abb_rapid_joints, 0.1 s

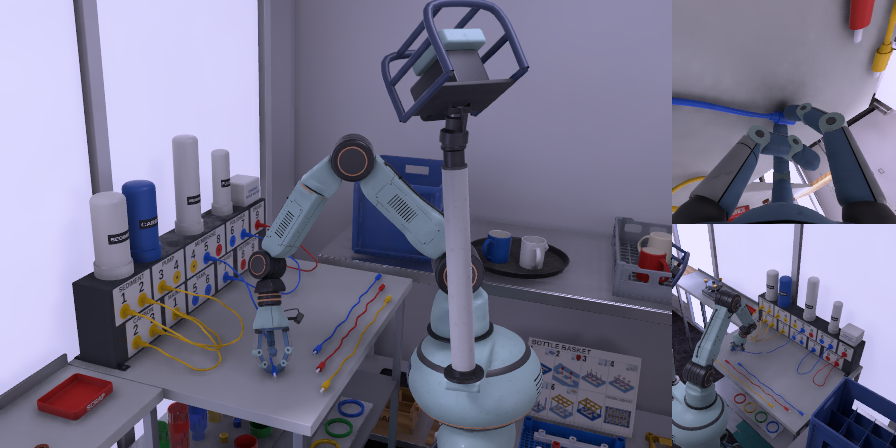R joints -18 32 111 37 44 -134, 360 248 16, -26 39 -88, -48 74 47, 18, tips 0 28 101, 12 2 145, -11 1 144. Torso joints 286. Base. Camera -283 1545 889, 33 -88 -33, -93 -36 2
MoveAbsJ [-18.5,32.4,110.9,37.1,43.9,-134.4], vmax, fine, tool0;
g_MoveTo 18.3;
Set_thumb [0.0,28.0,101.2];
Set_index [12.0,1.6,145.2];
Set_middle [-11.3,1.3,144.4];
Set_torso [285.7];
Set_base [0.0,0.0,0.0];

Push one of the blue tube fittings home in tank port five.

MoveAbsJ [-17.1,30.7,110.7,36.8,45.0,-134.0], vmax, fine, tool0;
g_MoveTo 3.6;
Set_thumb [0.0,27.9,101.3];
Set_index [-6.7,-2.0,135.9];
Set_middle [6.9,-2.7,134.8];
